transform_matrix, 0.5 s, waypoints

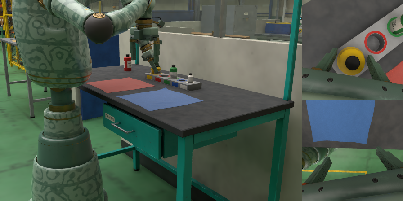R 385 -248 1059, 1 0 -100, 70 -71 1, 110. L 496 302 917, 45 -14 -88, -30 -95 0, 73. Base. Camera 297 -1559 1242, 8 96 -26, 100 -9 0
right matrix: 0.709 0.705 0.012 0.385 0.705 -0.709 -0.001 -0.248 0.008 0.009 -1.000 1.059; gripper: 0.110
left matrix: 0.839 -0.304 0.450 0.496 -0.271 -0.953 -0.139 0.302 0.471 -0.005 -0.882 0.917; gripper: 0.073
base: 0.000 0.000 0.000

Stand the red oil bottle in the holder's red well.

right matrix: 0.706 0.708 0.021 0.384 0.707 -0.707 0.010 -0.248 0.022 0.008 -1.000 1.060
left matrix: 0.840 -0.303 0.450 0.479 -0.270 -0.953 -0.137 0.309 0.470 -0.006 -0.883 0.988; gripper: 0.084
